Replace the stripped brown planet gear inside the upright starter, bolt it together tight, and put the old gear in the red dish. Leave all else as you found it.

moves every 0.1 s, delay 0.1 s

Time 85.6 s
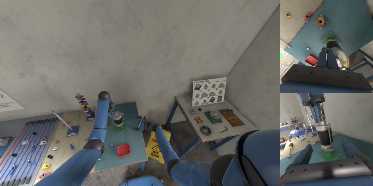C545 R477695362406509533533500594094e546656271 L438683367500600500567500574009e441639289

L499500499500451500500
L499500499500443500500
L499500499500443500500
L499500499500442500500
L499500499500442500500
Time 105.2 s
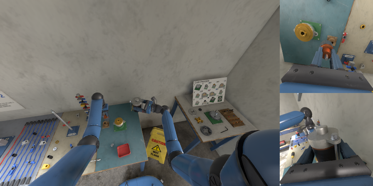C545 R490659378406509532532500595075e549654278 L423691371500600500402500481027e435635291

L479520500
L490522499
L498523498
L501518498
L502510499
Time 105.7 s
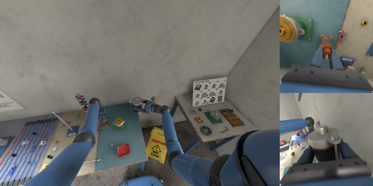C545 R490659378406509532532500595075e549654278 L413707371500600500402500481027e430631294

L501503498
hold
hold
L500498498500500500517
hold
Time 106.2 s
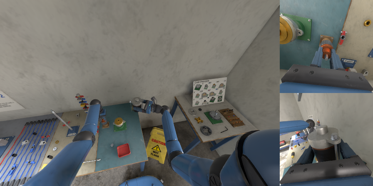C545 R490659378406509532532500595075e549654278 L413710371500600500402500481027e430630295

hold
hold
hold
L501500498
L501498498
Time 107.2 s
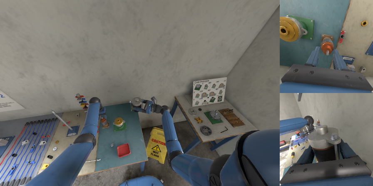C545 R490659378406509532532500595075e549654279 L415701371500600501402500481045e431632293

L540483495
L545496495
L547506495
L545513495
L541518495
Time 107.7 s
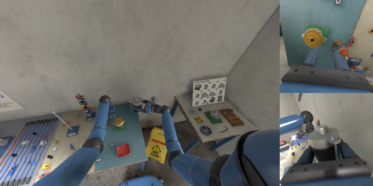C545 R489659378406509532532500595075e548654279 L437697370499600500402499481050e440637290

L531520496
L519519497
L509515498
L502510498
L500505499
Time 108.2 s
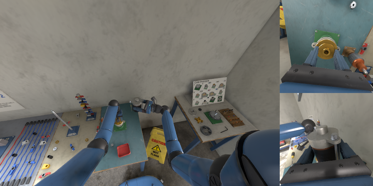C545 R489659378406509532532500595075e548654279 L449708369499600500402499481050e446638289

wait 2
L500499498500500500460
L500499498500500500460
L500498498500500500460
hold
L500499499500500500460
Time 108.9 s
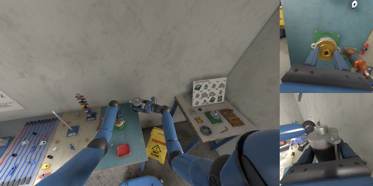C545 R489659378406509532532500595075e548654279 L449709369500600500402500481040e446637289

hold
hold
L500495499
L500490499
L501481493
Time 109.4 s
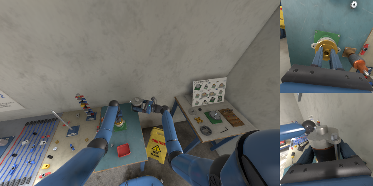C545 R490659378406509532532500595075e548654279 L449708369500600500402500481025e446637289

L503473482
L506480468
L509497456
L509517454
L508532460
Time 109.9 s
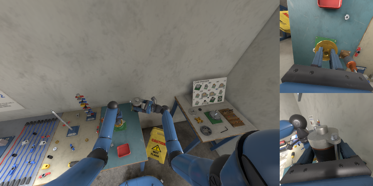C545 R490659378406509532532500595075e548654279 L452701356500600500402500481025e447646276

L506542470
L504548479
L502545487
L501537494
L501526497
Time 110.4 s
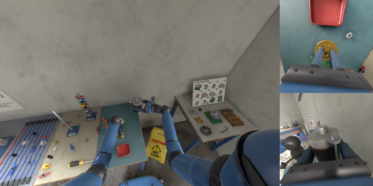C545 R490659378406509532532500595075e548654279 L455724342500600499402500481025e447652263

L500515498
L500507498
hold
hold
hold
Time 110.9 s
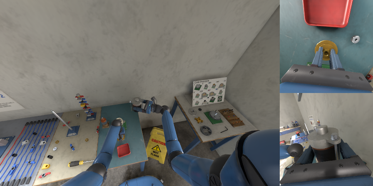C545 R490659378406509532532500595075e548654279 L455732341500600500402500481025e447652265

hold
hold
L500499500
hold
hold
L500499499500500500515
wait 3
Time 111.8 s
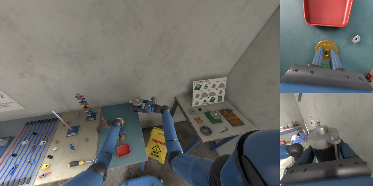C545 R490659378406509532532500595075e548654279 L455732342500600500402500481025e447652265

hold
hold
hold
L500496499
L500491499501500500540
L500481500501500500540
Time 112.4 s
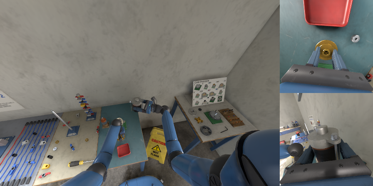C545 R490659378406509532532500595075e548654279 L455731342500600500402500481040e447652265

L499468503500500500540
L497460510500500500540
L496459518500500500540
L495462527499500500536
L494468534
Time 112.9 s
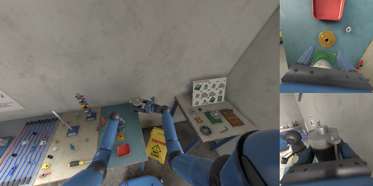C545 R490658378406509532532500595075e548654279 L453713348500600500402500481080e447651267

L493478537500500500500
L492488539
L493500532
L496512519
L498516507
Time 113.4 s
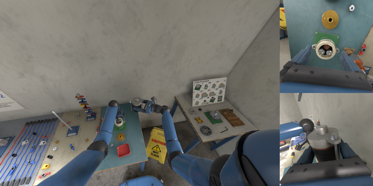C545 R490659378406509532532500595075e548654278 L450707367500600499402500481094e446639287

L499511501
L500507499
L500507498
L500505498
L500501499
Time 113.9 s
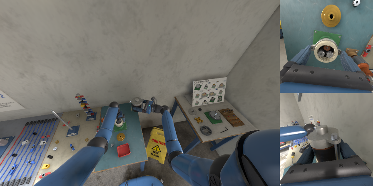C545 R490659378406509532532500595075e548654279 L449713369500600500402500481094e446636291

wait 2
L500499498500500500460
L500499498500500500460
L500498499500500500460
hold
L500499499500500500460
L500499498500500500460
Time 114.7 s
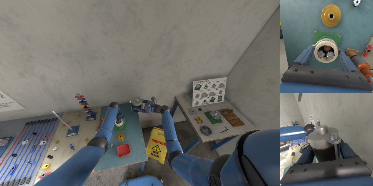C545 R490659378406509532532500595075e548654279 L449713369500600500402500481075e446636291

L500499498501500500490
L500493499501500500490
L500484499500500500490
L497478495
L491477488
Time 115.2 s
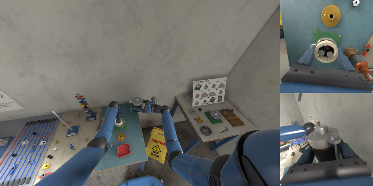C545 R490659378406509532532500595075e548654279 L449712369500600500402500481071e446637290

L483484479
L475496470
L471507466
L471515466
L473522468
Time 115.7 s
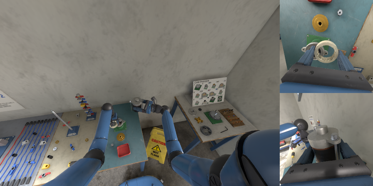C545 R490659378406509532532500595075e548654279 L439706357500600500402500481071e442646277

L476527471
L479532475
L483536479
L489534485
L494529491
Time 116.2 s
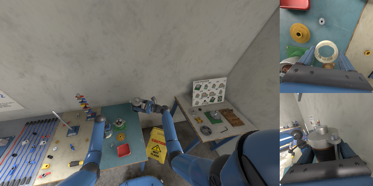C545 R490659378406509532532500595075e548654279 L426722343500600500402500481071e438652264

L497521496
L499514499
L500507499
hold
hold
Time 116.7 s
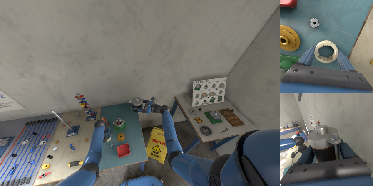C545 R490659378406509532532500595075e548654279 L424733341500600500402500481071e438652265

hold
L500499499500500500517
hold
hold
hold
hold
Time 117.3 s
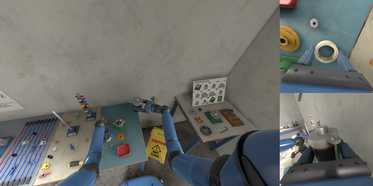C545 R490659378406509532532500595075e548654279 L424733341500600500402500481071e438652265

hold
hold
hold
L500498499
L500492499
L501483499500500500460
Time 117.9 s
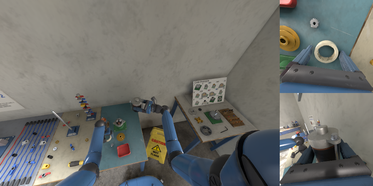C545 R490659378406509532532500595075e548654279 L424733341500600500402500481088e438652265

L504471502500500500460
L509463506501500500460
L516462513
L523466519500500500460
L529472525499500500467
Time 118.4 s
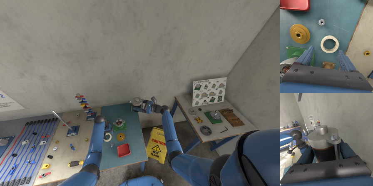C545 R490658378406509532532500595075e548654279 L428718344500600501402500481070e439652265

L532479528
L534487529
L533494528
L526502522
L518508514
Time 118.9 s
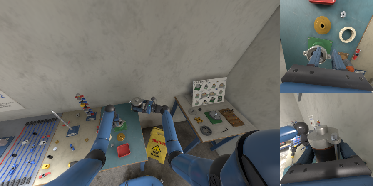C545 R489659378406509532532500595075e548654279 L446709359500600499402499481037e444644280

L509511506
L502510500
L500506498
hold
hold
